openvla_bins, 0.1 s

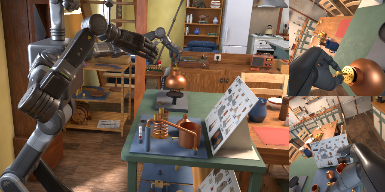R -13 -178 1125, 25 26 93, 95 14 -30, 96, tips 15 -12 123, 21 106 124, 4 106 125, -13 107 122, -28 104 102. L 211 -219 1956, 14 85 52, -87 -14 47, 2, tips 15 -34 124, 16 -57 125, 6 -45 63, -10 -43 56, -22 -41 51. Base. Camera 609, 3 -95 -30

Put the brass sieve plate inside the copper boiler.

128 128 128 128 128 128 255 128 128 128 128 128 128 128 128 128 128 128 128 128 128 128 128 128 129 128 127 128 0 128 128 128 128 128 128 128 128 128 128 128 128 128 128 128 128 128 128
